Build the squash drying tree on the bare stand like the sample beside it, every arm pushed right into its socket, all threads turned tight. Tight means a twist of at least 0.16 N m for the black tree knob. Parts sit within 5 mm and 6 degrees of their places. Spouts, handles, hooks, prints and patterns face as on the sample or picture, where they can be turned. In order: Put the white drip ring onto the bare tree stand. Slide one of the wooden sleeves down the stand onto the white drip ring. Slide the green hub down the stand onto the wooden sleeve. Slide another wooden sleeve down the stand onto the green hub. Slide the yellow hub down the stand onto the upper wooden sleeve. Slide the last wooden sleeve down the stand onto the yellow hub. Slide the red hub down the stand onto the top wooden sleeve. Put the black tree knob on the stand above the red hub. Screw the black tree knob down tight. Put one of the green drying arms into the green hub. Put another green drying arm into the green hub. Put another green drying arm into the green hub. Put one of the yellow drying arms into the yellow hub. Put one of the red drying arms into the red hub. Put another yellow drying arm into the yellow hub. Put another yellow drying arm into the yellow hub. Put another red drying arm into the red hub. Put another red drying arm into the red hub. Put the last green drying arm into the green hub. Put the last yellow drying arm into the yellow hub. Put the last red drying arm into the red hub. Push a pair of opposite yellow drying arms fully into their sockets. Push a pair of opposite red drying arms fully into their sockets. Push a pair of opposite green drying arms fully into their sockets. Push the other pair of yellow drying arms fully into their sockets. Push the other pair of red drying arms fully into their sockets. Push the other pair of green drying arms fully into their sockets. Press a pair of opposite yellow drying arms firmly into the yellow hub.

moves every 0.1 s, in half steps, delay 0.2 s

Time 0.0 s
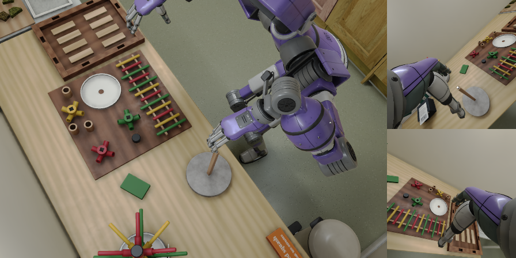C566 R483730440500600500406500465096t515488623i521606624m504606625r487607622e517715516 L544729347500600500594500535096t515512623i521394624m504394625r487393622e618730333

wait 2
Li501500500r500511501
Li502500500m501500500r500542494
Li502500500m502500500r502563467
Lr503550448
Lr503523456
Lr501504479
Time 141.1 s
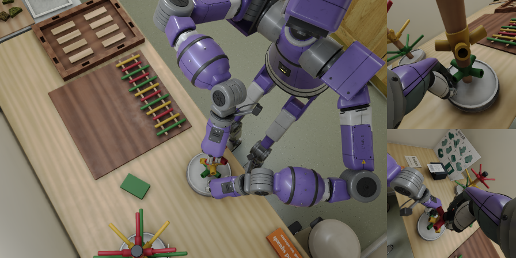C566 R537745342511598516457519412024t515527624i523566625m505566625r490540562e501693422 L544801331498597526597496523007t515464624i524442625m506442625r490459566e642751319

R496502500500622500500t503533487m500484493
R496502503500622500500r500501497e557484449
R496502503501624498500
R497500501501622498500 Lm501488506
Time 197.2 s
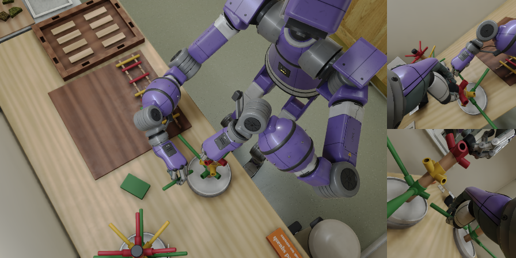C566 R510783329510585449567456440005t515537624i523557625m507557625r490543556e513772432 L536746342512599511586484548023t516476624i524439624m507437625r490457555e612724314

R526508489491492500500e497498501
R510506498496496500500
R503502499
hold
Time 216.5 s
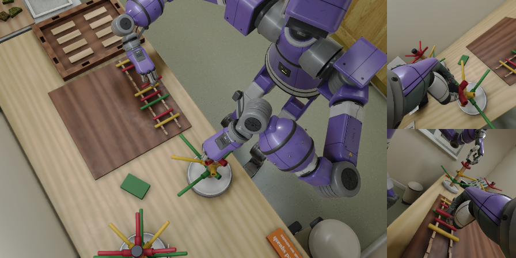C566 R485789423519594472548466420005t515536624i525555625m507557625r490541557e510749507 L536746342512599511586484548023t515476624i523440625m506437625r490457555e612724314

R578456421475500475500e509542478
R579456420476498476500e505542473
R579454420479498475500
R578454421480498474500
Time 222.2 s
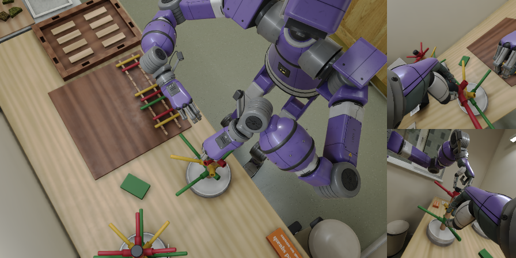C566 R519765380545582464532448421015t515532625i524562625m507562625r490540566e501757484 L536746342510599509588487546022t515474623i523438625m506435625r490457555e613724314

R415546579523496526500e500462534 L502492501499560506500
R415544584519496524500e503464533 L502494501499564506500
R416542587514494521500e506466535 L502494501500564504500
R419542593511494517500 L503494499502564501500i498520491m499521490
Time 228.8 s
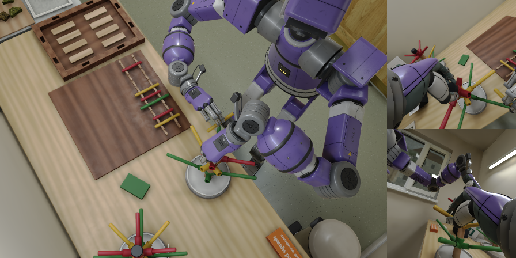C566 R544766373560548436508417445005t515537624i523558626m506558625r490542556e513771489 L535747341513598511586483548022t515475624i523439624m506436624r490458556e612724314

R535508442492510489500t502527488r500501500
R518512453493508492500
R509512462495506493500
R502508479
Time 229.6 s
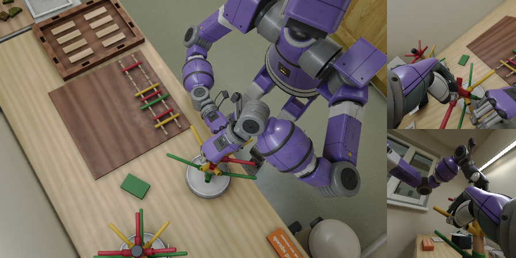C566 R556767354559532426490412454005t514537624i523558625m506558625r490543556e526787472 L535747341513598511586483548022t515475624i523439624m506436624r490458556e612723314

R496500498
R495502497501498498500
R493502496
R494502494
R492504494
R492504494
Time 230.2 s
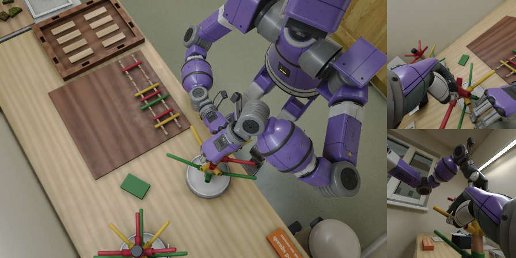C566 R555767354559532426490412454005t514537624i523558625m506558625r490543556e526787471 L535747341513598511586483548022t515475624i523439624m506436624r490457556e612724314

hold
R496502498500500500500 Lt500473491m500512496
hold
hold
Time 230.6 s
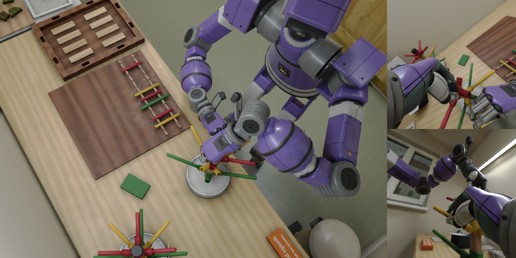C566 R554768353560532426490412454005t514537624i523558626m506558625r490543556e526787471 L535747341513598511586483548022t515475624i523439624m506436624r490457556e612724314

R494504494
R489506492
R487506491
R486506493
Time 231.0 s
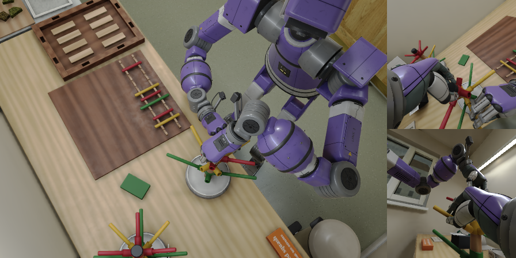C566 R554768353560532426490412454005t515537624i523558626m506558625r490543556e526787470 L535746341513598511586483548022t515475624i523439624m506436625r490457556e612724314

hold
Rt501526488m499487493
hold
hold
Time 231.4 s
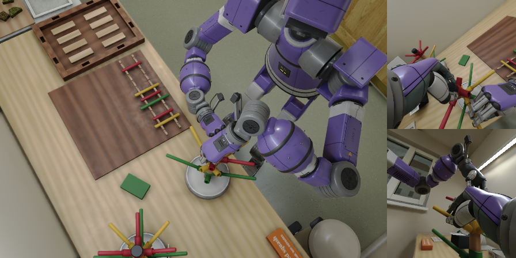C566 R553768352560531427490412454005t515537624i523558626m506558625r490543556e526787469 L535746340513599511586483548022t515474624i523438625m506435625r490457556e612723314

Rt500513495i499492497m500493497
Rt501500500i500499500m501500500
Rt500499500i500501500m500501500
Rt500499500i500502500m500502500
Rt499499500i499502500m500502500
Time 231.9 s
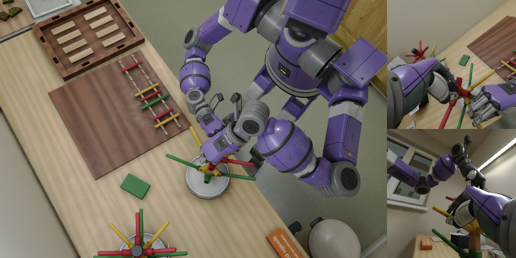C566 R552769352560531426490412454008t516535624i523558626m506559625r490543556e526787469 L535746340513599511586483548022t514474624i523438625m506435625r490457556e612723314

Rt499498500i499503500m500502500
hold
R501500498t499498500i500501500r500499502
R495496509t500499500i501500500r500499505e491492509 L502510501
R484488526r500499505 L502512501
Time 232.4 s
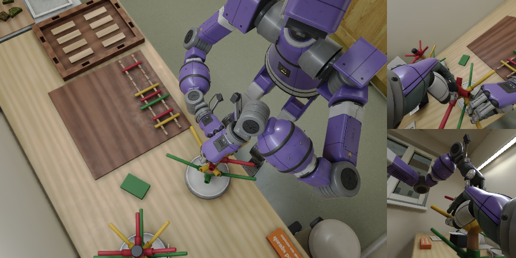C566 R552769352560532426490412454013t515533625i522562626m506562625r490543556e526787469 L535746340513599511586483548022t514474624i523438625m506435625r490457556e612723314

R471482550503500506500r500499505
R460480572509498514500r500499505 L502512501
R447488587514500521500m501500500r500499504e449428593
R440500593514502525500r500499503e463422600
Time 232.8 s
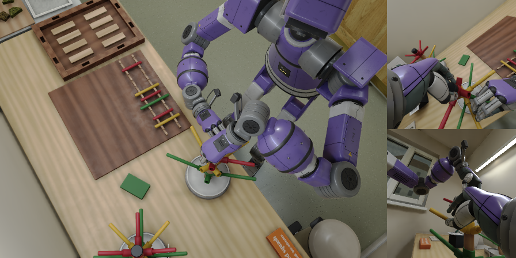C566 R549767357559533426491412453014t515533624i523562626m506562625r490542561e523784475 L535747340513599511586483548022t514474624i523439624m506435625r490457556e612723314

R434514590515504528500e481424596
R426526583514504530500e492428584
R420536575516504529500e492430566
R413540567520502526500e487432550
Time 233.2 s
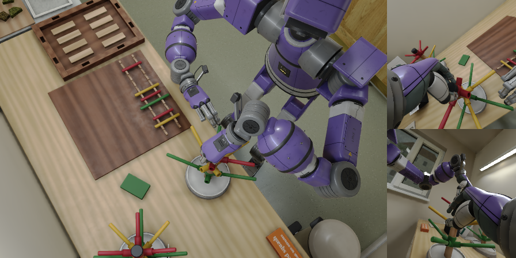C566 R536767376550551430506417444014t515533624i523562626m507562625r490540566e515768495 L535747340513599511586483548022t514474624i523439624m506435624r490457556e612724314

R409542561524500527500e482434534
R407544555525498525500e478438520
R407544557529496527500
R406542559532492526500
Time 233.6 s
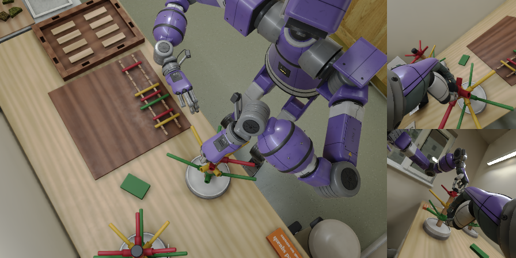C566 R518775392537569437520428433014t515533624i523562626m507562625r490540566e513754506 L535747340513599511586483548022t514474624i523439624m506435624r490457556e612724314

R409542561533490524500
R413542562533490522500
R425540560532490521500
R433536558530490520500 Lt501474491i499510497m500513495
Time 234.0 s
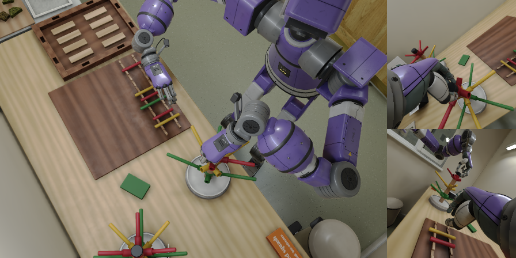C566 R498785405525586456536449422014t515533624i523562626m507562625r490540566e508744507 L535747340513599511586483548022t514474624i523439624m506435624r490457556e612724314

R446534551526490519500
R454530544523490517500
R465526536518492514500
R477522526515494510500
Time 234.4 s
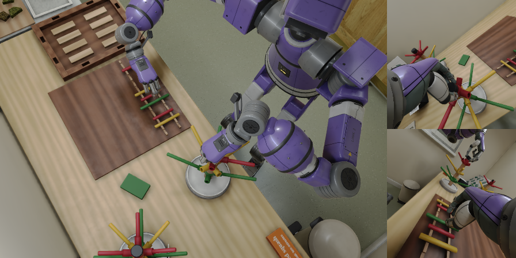C566 R483793418515596476547472416014t515533624i523562626m507562625r490540566e505742505 L535747340513599511586483548022t514475624i524439624m506436624r490457556e612724314

R487516516511496508500
R494508506
hold
hold
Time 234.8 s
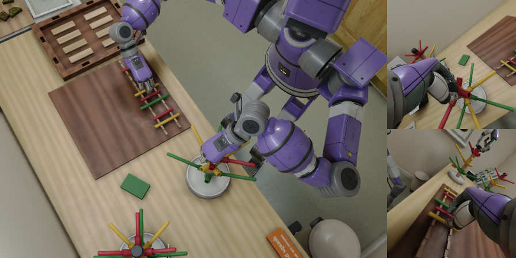C566 R478798425508599488553485416014t515533624i523562626m507562625r490540566e504742504 L535747340513598511586483548022t514475624i524440624m506436624r490457556e612724314

hold
R499514497
R499528497e499510493
R501534498 Lt502473491i498509497m499512496
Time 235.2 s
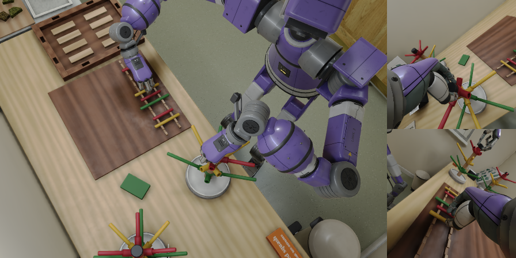C566 R477798425507599488553486416014t515533624i523562626m507562625r490540566e504742504 L535747340513598511586483548022t514475624i524440624m506436624r490457556e612724314

R498528499
R500516500
R500506500
hold
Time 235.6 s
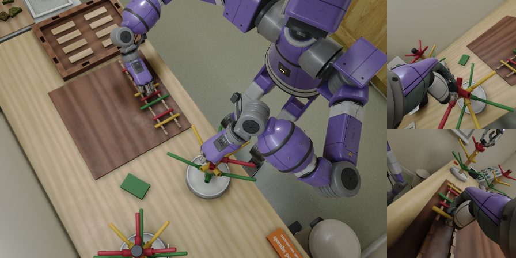C566 R477804425507599488553486416014t515533624i523562626m507562625r490540566e505744502 L535747341513598511586483548022t514475624i524439624m506436624r490457556e612723314

hold
Rt500503500i500496500m500497500
Rt500505500i500493500m500495500
Rt500505500
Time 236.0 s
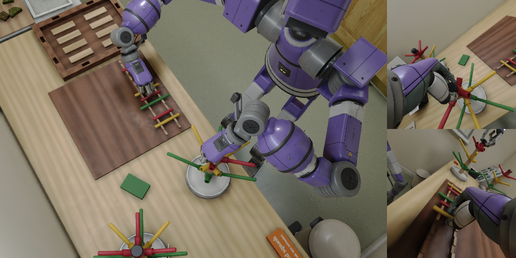C566 R478804425507599488553486416014t515533624i523562626m507561625r490540566e505745502 L535747341513598511586483548022t514475624i524439624m506436624r490457556e612723314

Rt500500499i500495499m500499500
Rt501511496i499494497m499496497r500500499
Rt502522491i498490495m499491495r500500497
R498496499t503530487i497487494m499488494
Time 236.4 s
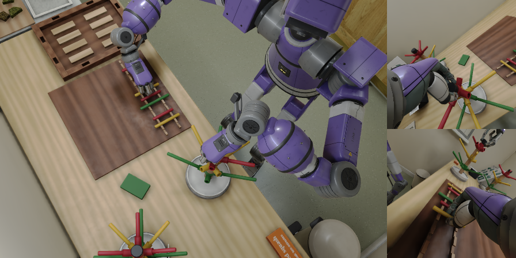C566 R478804425507599488553486416009t515534625i524557626m507558625r490540566e505745502 L535747340513598511586483548022t514475624i524439624m506436624r490457556e612723314

R499478497r500500497
R502458492498500499500t504527488r500500497
R514448465488498501500i498486494
R528446434479496500500r500500497
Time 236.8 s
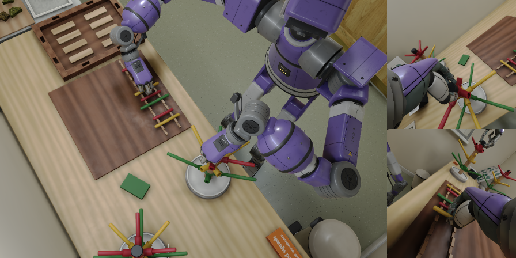C566 R478801424507599488553486417005t515536624i523557625m506557625r490540562e504744503 L535747340513598511586483548022t514475624i524439624m506436624r490457556e612723314

R541452413473494499500
R545454402467494498500r500501497 Lt503473491
R545458402465494497500e497542467
R544458399466494496500e496546457
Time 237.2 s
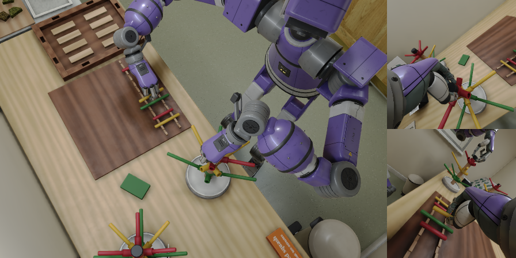C566 R484790410508596473556474421005t515536624i524556625m507558625r490540559e504745501 L535747340513598511586483548022t514475624i524439624m506436624r490457556e612723314

R543460401466492496500r500501499e498552449
R543462401464492495500e501556442
R543464398464492492500
R541464397464494490500m499487494r500501499
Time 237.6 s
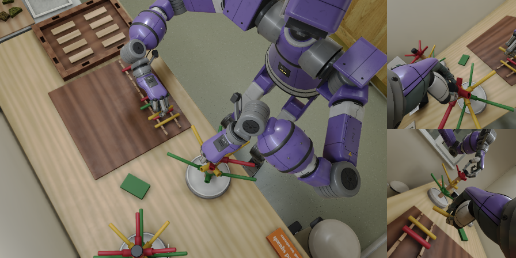C566 R494781388512586451559454434005t515536624i524556625m507558625r490542557e503755492 L535747340513598511586483548022t514475624i524439624m506436624r490457556e612724314

R538466394465494488500
R536468394465494488500
R531474394465492486500
R529476393465494486500e527540394
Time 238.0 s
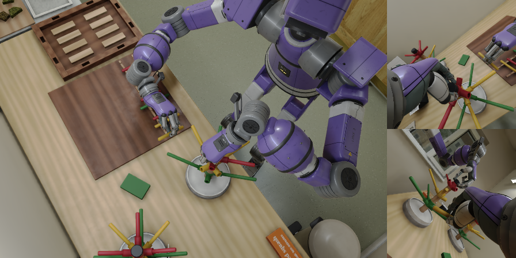C566 R503773365521570432558435451005t515536624i524556625m507557625r490543556e505767476 L535747340513598511586483548022t514475624i524439624m506436624r490457556e612724314

R525482402469496486500e529528402
R521488409471496487500e532522406
R518494423475498487500
R518500437481500488500
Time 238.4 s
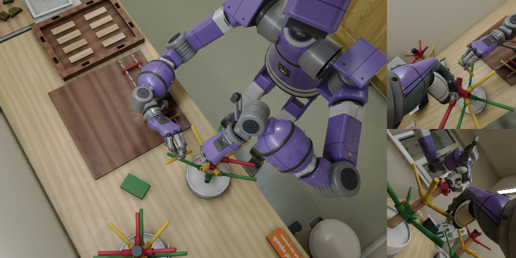C566 R510767343531549418552419472005t515536624i524556625m507557625r490543556e510776453 L535747340513598511586483548022t514475624i524439624m506436624r490457556e612724314

R517504455484500492500
R518508471488500493500
R511508488493500496500
R502504496
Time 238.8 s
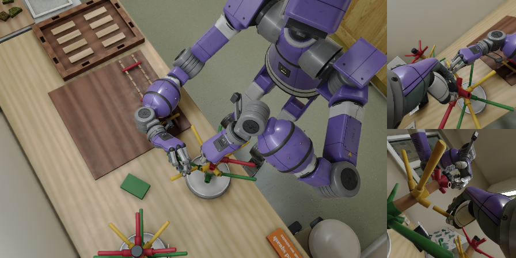C566 R514767330535534413545412484005t515536624i524556625m507557625r490543556e517778438 L535747340513598511586483548022t514475624i524439624m506436624r490457556e612724314

R498500499
hold
hold
R503502499502502496500
R504502500502504492500
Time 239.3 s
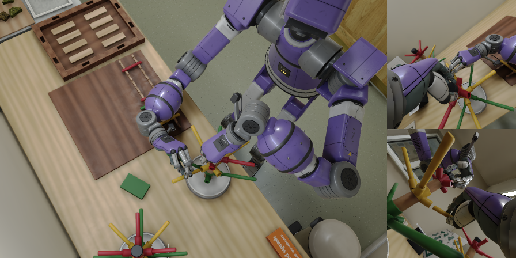C566 R515767330536532412545412486005t515536624i524556625m507557625r490543556e519779436 L535747340513598511586483548022t514475624i524439624m506436624r490457556e612724314

R504502500501504494500t505527488
R504502500
R504504502
R504504502
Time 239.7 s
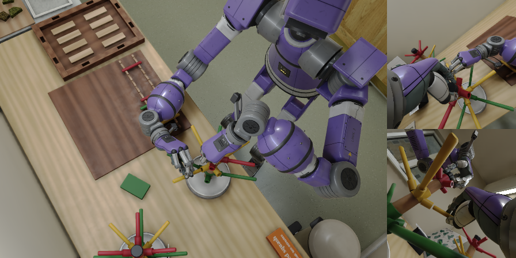C566 R515767330535531412541410484005t515536624i524556625m507557625r490543556e520781438 L535747340513598511586483548022t514475624i524439624m506436624r490457556e612724314

R505504503
R507504504
hold
hold
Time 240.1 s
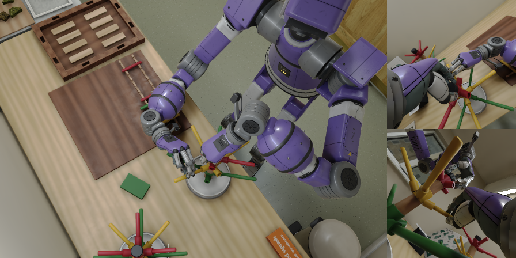C566 R517768330535531412541410484005t516536624i524556625m507557625r490543556e521781438 L535747340513598511586483548022t514475624i524439624m506436624r490457556e612724314

hold
R506504501
R509506505
R512506507
R513506505
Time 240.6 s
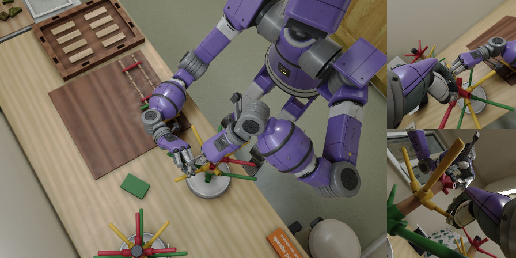C566 R517768331534531411541410484005t515536624i524556625m507557625r490543556e521782439 L535747341513598511586483548022t515475624i524440624m506436624r490457556e612724314

R512506504 Lt503471490i498508498m500510497
hold
hold
hold
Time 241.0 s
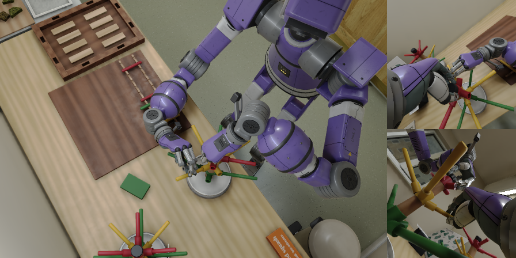C566 R518768331534531411541410484005t514536624i524556625m507557625r490543556e522783440 L536747341513598511586483548022t515476624i523441624m506437624r490457556e612724314

hold
Rt503514496i498493498m499493497
Rt501500500i500499500m500499500
Rt500499500i500501500m500501500
Rt501499500i500502500m500502500
R501504498t501499499i500502499m500502499
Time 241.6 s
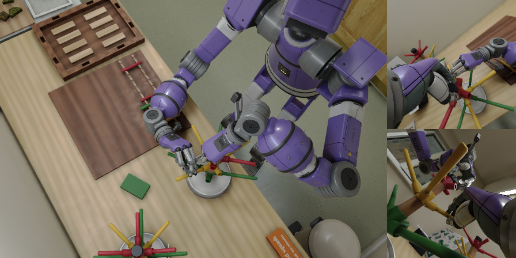C566 R518768332534531411541410484008t513534624i524557626m507558625r490543556e522783440 L536747341513598511586483548022t515476624i523440625m506437624r490457556e612724314

Rt501499500i500502500m500502500
Rm500502500
Ri500502500r500499502
R493496510503500499500r500499505
R481488528504500500500t501499500r500499505
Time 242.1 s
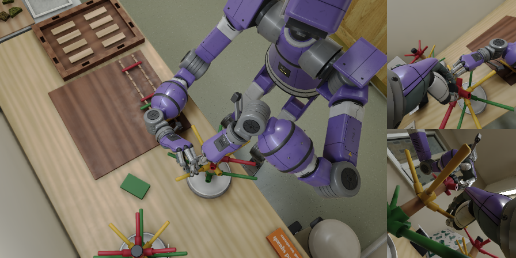C566 R519769332535531412541410484012t514533624i524560625m507560625r490543556e522783440 L536747341513598511586483548022t515476624i523440625m506437624r490457556e612724314

R467488555512500504500r500499506e466486556
R452494581524500510500r500499505e446472585
R446504598533498515500r500499504e439460599
R441514607537498515500e444452602
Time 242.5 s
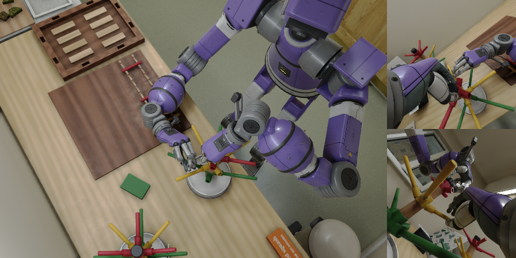C566 R516767338534535413542411480014t515532624i524561625m507561625r490541562e519782446 L536747341513598511586483548022t515476624i523440625m506437624r490457556e612724314

R444520606535498514500r500500501e457448595
R442524610535500514500
R445528609535500514500
R447528605532500512500
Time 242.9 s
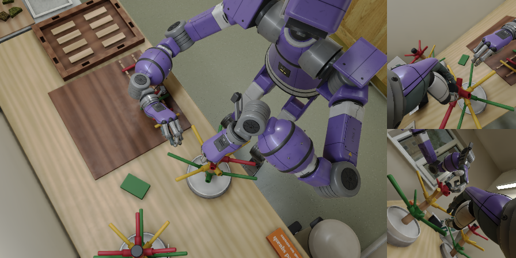C566 R504770360529559425551424460014t515532624i524561625m507561625r490540565e507773467 L536747341513598511586483548022t515476624i523440625m506437624r490457556e612724314

R445530609532502512500
R447530608530502511500e493444573
R447532608529504509500e496442568
R446532610528504508500e501442562
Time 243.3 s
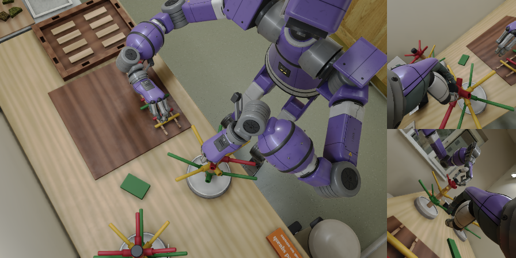C566 R492777384522578441557441443014t515532624i524561625m507561625r490540566e504762485 L536747341513598511586483548022t515476624i523440625m506437624r490457556e612724314

R448530606526504507500 Lt501471490i499507497m500509497
R447530608526504507500 L499512497
R446532610527506505500
R447532608525506504500
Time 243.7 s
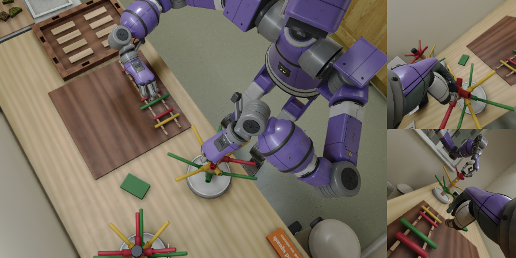C566 R481783408515589457558457431014t515532624i524561625m507561625r490540566e504750498 L536747341513598511586483548022t515476624i523440625m506437624r490457556e612724314

R449530604525506504500
R455528594521506502500e499466515
R459526582519506503500
R465526570517504502500
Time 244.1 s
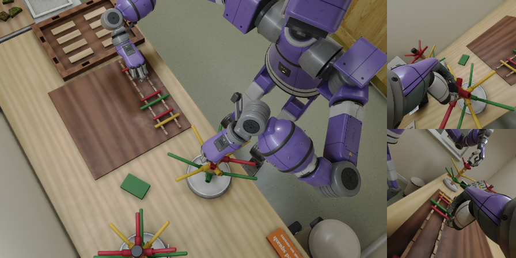C566 R470790432510596473556472422014t515532624i524561625m507561625r490540566e505741505 L536747341513598511586483548022t515476624i523440624m506437624r490457556e612724314

R475524552515502501500
R480524537515502501500
R487520520511502501500
hold
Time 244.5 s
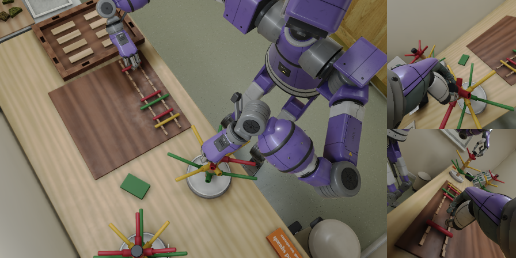C566 R463795448509598484554482418014t515532624i524561625m507561625r490540566e505738506 L536747341513598511586483548022t515476624i523440624m506437624r490457556e612724314

R498502499502500501500
hold
hold
hold
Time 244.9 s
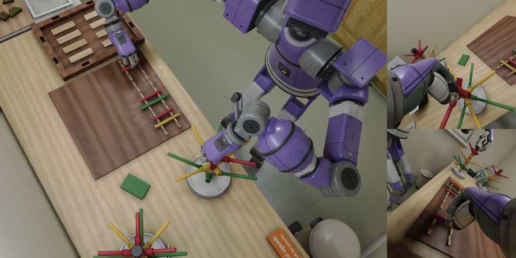C566 R461797451508599489554486417014t515532624i524561625m507561625r490540566e505739506 L536747341513598511586483548022t515476624i523440624m506437624r490457556e612724314

hold
R499502497
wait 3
R496516498
R495532497
R496536498498502499500
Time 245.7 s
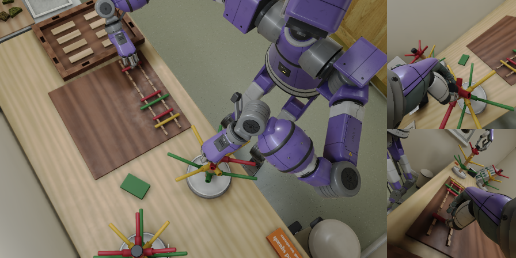C566 R461798451507599489554487417014t515532624i524561625m507561625r490540566e505739506 L536747341513598511586483548022t515476624i523440624m506437624r490457556e612724314

R498528499 Li499507499
R498518499500500500500
hold
hold
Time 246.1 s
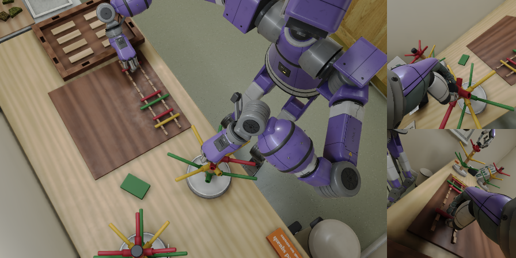C566 R461804451508599488553486416014t515532624i524561625m507561625r490540566e505743504 L536747341513598511586483548022t515476624i523440625m506437624r490457556e612724314

hold
Rt500505500i500496500m500496500
hold
Ri500496500m500495500
Rt500501500i499500500m499500500
